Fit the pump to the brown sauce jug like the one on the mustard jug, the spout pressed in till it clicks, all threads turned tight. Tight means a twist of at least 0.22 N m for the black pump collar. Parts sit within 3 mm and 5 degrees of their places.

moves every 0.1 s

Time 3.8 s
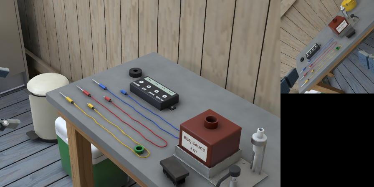C532 R421638467573547550532541415138e329577506

hold
B500498500
B500494500
B500487500
B501481500
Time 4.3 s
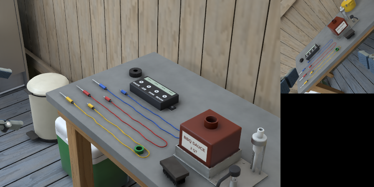C532 R424637465573547550532541415138e331577504

B501476500
B501472500
B501468500
B501466500
B501465500
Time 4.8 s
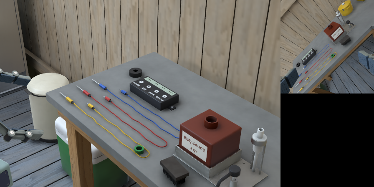C532 R436638457573547550532541415138e344577495

B501466500
B501468500
B501471500
B501474500
B501479500
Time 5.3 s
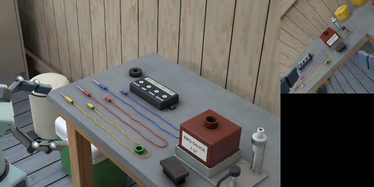C532 R452638447573547550532541415138e358577486

B500485500
B500492500
hold
hold
hold
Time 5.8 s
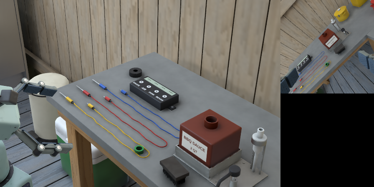C532 R454638445573547550532541415138e362577484

hold
R514502504499499500495
R525504508497498500500
R519504506e511496498
R506501502e515496506
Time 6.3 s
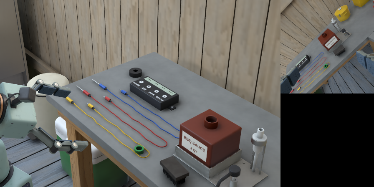C532 R461639448572548550533539414133e365576482

Re516497509
Re516497508
Re515497507
R508501502499499500493e514497504
R527505509497498500500e515496497
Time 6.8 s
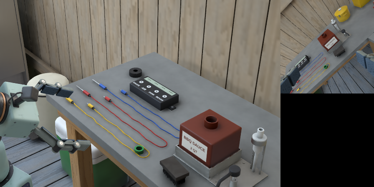C532 R464639448572549550534538414129e373574486

R544507513495496499486e517494491
R550508515495496499500e517494485
R549508515495497499490e516494482
R550508516494497499500e517494480
R550508516494497499490
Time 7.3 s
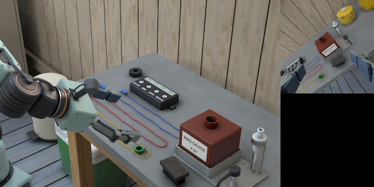C532 R491643457568553550541529414109e383571477

R549507515495497499500
R550507515494497499490
R550507515494496499500
R550507515495496499491
R551508515495497499500
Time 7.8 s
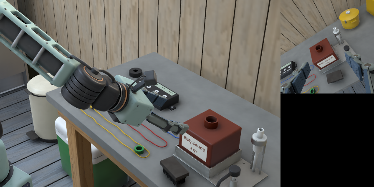C532 R518648465564558550548521415088e398569464

R550508516494497498491
R550507516494497498500
R550507515494497499490
R551507515494497499500
R550508515494497498491
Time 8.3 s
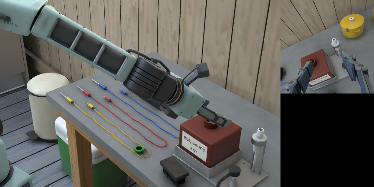C532 R545652474561563548554511417071e420574454

R550509515495497498500e542518489
R549514516494496499490e544521492
R544521517494496499500
R537526517495497498493
R526525514496498498500
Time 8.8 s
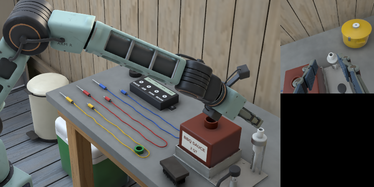C532 R568663483558567546561502420053e443585452

R515519509497499499500
R506509504
R502502501499500499500
hold
hold
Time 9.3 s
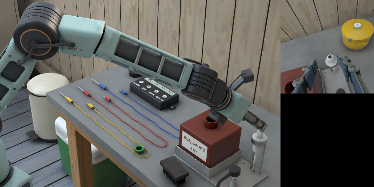C532 R571666484559567545561500421053e447588453

R507505502500500500490
R513511505500500500478
R517518507
R516520507500500500489
R511519505
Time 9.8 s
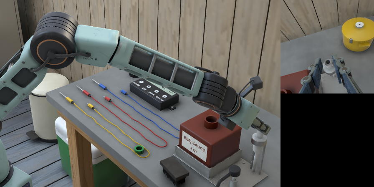C532 R578674487558567546562500421028e454593453

R506516502
R502508501
hold
hold
R500499500500500500481
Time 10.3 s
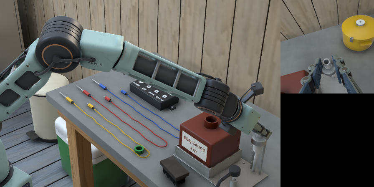C532 R579677488558567545561500421028e456596453

hold
R500500500
hold
hold
hold
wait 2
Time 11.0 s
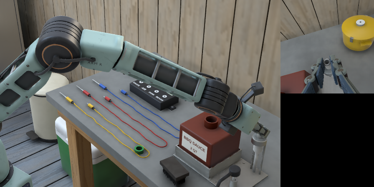C532 R579677488558567545561500421016e456596453

R500490500
R500479500
R500471500
R500469500
R501462499e491491504
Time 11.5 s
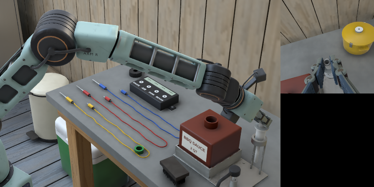C532 R579666488558567545561500421016e454592456

R500455500e491491504
R499451500e491492506
R496452503e490492507
R485461509e482486507
R472473517e472480507
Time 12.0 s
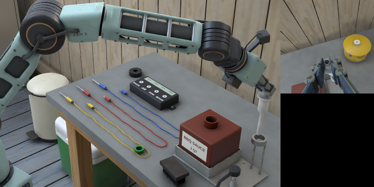C532 R576642489558567545561500421016e447587459

R462486523500499500500e465477507
R458496524500498500500
R458501525
R459501525500498501500
R467503520
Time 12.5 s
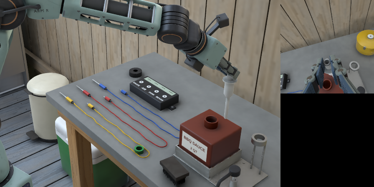C532 R556638501558567547563500422016e427575463

R479506513
R490505506
hold
hold
R500500500
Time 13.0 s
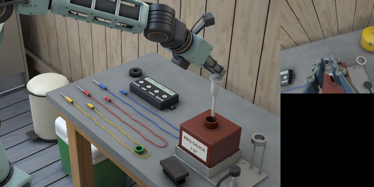C532 R548640506557567547564500423016e422574464

R500502500
R500514500
R500528500
R500540501
R499545500
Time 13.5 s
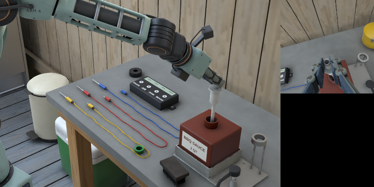C532 R548651506557567547564500423016e425575463

R499539500
R499528500
R499515499
hold
hold
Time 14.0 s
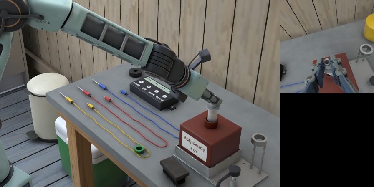C532 R548664506557567547563500423016e430577462

hold
R500507501
R500514501
R500518500e509504492
R500517499
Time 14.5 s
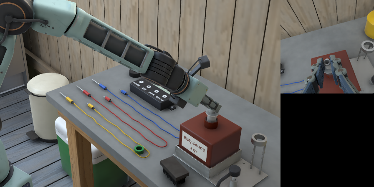C532 R548670506557567547563500423016e432578460

R500516499
R500515501
R500509500
hold
hold
hold
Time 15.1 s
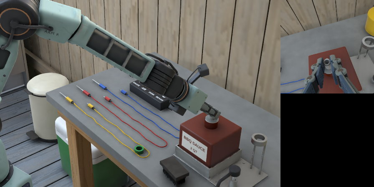C532 R548674506557567547563500423016e435579458

R500501500500499500515
hold
hold
hold
hold
hold
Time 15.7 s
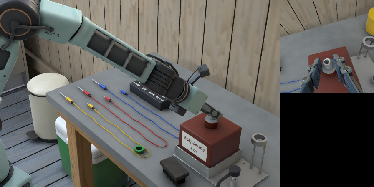C532 R548674506557567548564500423032e435580458

R494487500
R487476503500499500504
R480479518499497500500
R477490535499495501505
R477498546499494501500
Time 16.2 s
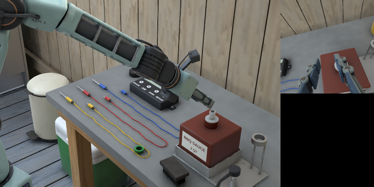C532 R540667514555568549567500426039e427575462

R478502548499493500504
R478503548500493500500
R478503547500493501503
R478504547500493501500
R478504549500493500504
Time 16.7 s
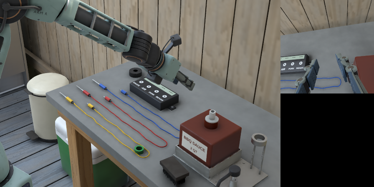C532 R529668537548569555575500434046e426575469

R478504549499493500500
R478503549499493500503
R478503549500493501500
R479504547500494501504
R479503548500494500500
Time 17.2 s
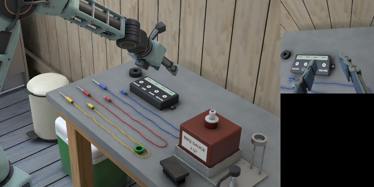C532 R517670564540570559583500444055e428577478

R478503548500493500504e506506519
R478503547499493500500e506507520
R478505547499493500503e503508525
R478508548500493501500e501510529
R479511546500493501504e502512530
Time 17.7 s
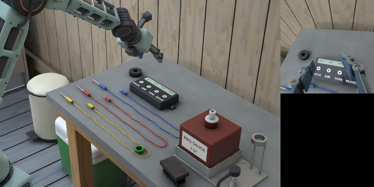C532 R504673593531571563590500457065e430581492

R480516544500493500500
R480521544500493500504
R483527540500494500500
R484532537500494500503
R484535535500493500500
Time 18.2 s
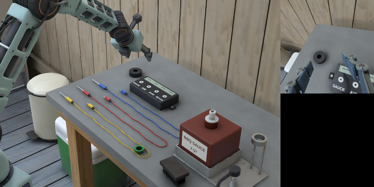C532 R494686616522572566595499468077e435591508

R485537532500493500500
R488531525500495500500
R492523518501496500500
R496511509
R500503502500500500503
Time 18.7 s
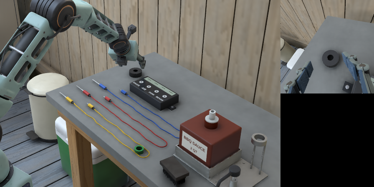C532 R488701628516572568597500477077e441602517

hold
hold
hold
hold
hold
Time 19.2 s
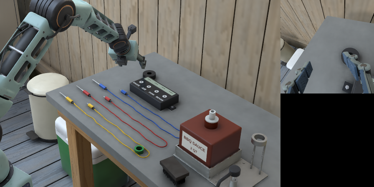C532 R488700629517572567597499477080e440602517

hold
hold
R510500496499502501500
R522500493498505501500
R531500490497508501500
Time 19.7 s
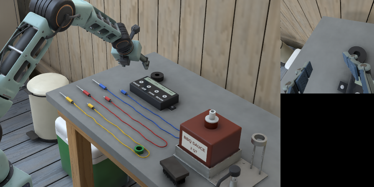C532 R493700627518573566596500473080e440602518

R535500489496509501500
R531500490497508501500
R522500493498506501500
R512500496
hold
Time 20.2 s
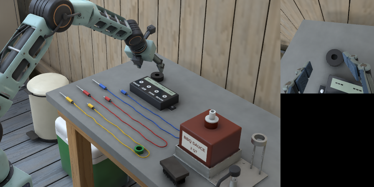C532 R507700623524576560593501462080e439605522

hold
hold
R506506504499502500493e497508510
R513513507499503500486e498517517
R515519510500503500500e502521516
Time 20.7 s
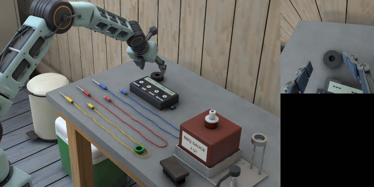C532 R509702623525577559592500460078e438609526

R514520508501503499489
R509519506
R504516504500501500500
R501508502
R500502501
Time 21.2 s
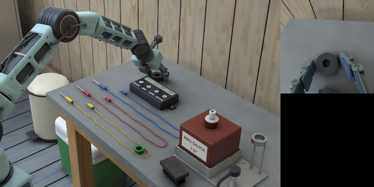C532 R514712627527577558590500457063e440617530

hold
R500500500500500500480
R500500500
hold
hold
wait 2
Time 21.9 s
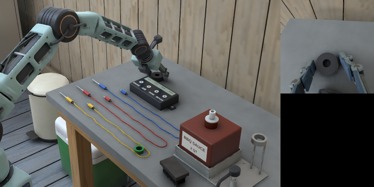C532 R514712627527577558590500457062e440617530

hold
hold
hold
hold
hold
R500500500500500500490
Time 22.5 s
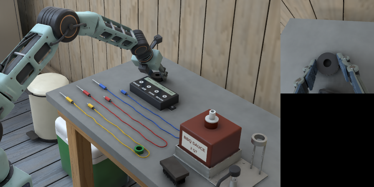C532 R514712627527577558590500457050e440617530

hold
hold
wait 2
R500485500
R501469499
R501457493500501500500
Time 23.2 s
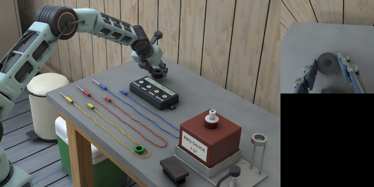C532 R514705627528577558590500457050e439614529

R502454487500502500500
R504453477500503500500
R506457469500503500500
R507463462500504500500
R508469458499505501500
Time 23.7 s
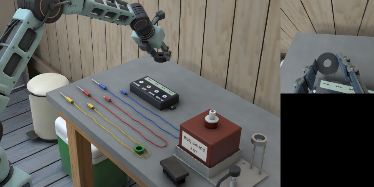C532 R516682613531576557588500452050e432598519

R509475455499505501500e493475472
R510480452499505500500
R510486449500505500500
R510491450500505500500
R511494449499505500500
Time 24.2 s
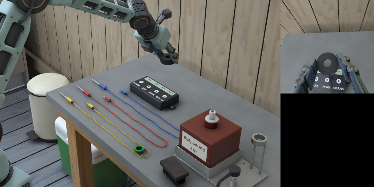C532 R521672589536576554583500445050e428585503

R510494448499505501500
R509495449499504501500
R510496448499504500500
R510495447500505500500
R510494448500505500500
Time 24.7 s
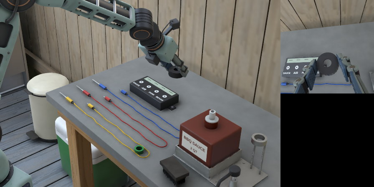C532 R527669558541576550578500437050e425578490

R510495449499505500500
R511496448499505500500
R510497448500505501500
R510497448500505501500
R510498447500505500500
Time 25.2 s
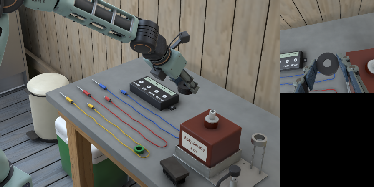C532 R532666529545577546571500430050e422575480

R510499449500505500500
R511500448499505500500
R510501449499505500500
R508501458500504500500
R506501469500503500500
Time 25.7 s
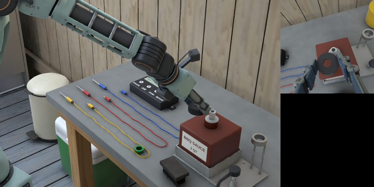C532 R537666504549577542565500424050e423575474

R504501484
R501500495
hold
hold
R510500508
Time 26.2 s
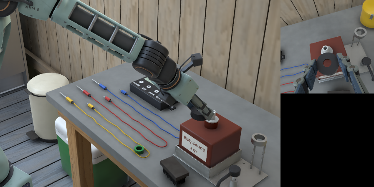C532 R538666498549577541564500423050e424575474

R519501516
R523504519
R522506517
R514511512
R505515505
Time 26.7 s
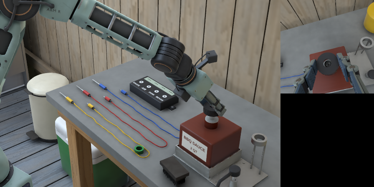C532 R548669506549577541564500423050e433579479

R500510500
R500504499
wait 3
R500500500
R500501500
R500502500
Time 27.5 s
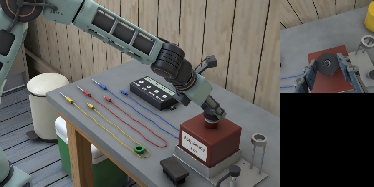C532 R548672506549577541564500423050e434580479

R500503500
R500503500
R499503500
R500500500
hold
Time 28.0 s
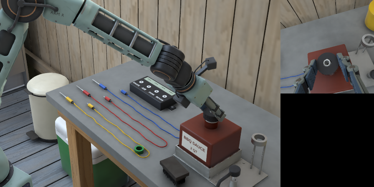C532 R548673506549577541564500423050e435580479

hold
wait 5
R500499500
hold
R500499501
R500501501
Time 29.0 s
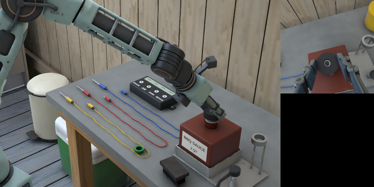C532 R548672506549577541564500423050e434580479

R500502501
R500503500
R500503500
R499503500
R499504499
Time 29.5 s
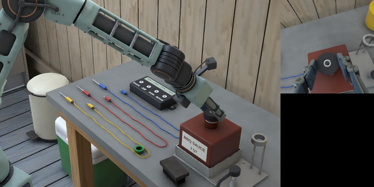C532 R548674507549577541564500423050e435580479

R499505499
R499506500
R500506500
R500506500
R500506500
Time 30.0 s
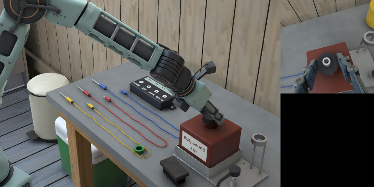C532 R548677507549577541564500423050e436581479

R500500500
hold
hold
hold
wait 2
R500500500500500500514
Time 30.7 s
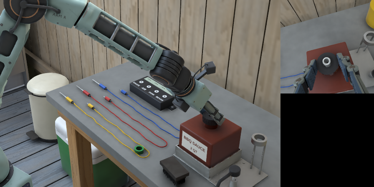C532 R548677507549577541564500423050e436581479

hold
hold
hold
hold
R501500500498500503500
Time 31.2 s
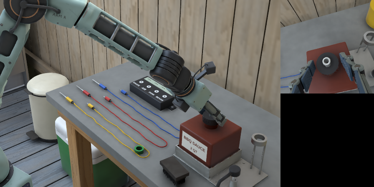C532 R548677507549577541564500423064e436581479

R501501500494500507500
R501502501491500510500
R501501501490500512503
R501501500489500514500
R501501500488500514504
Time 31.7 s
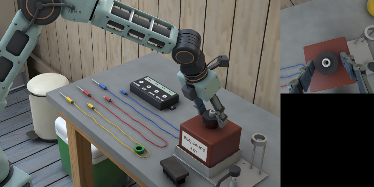C532 R549677507531592526564500423069e441586488

R502501500488501514500
R502501500488501513500
R502501500489500513500e527532520
R501501501489500514500
R501501502491500512500e527537512
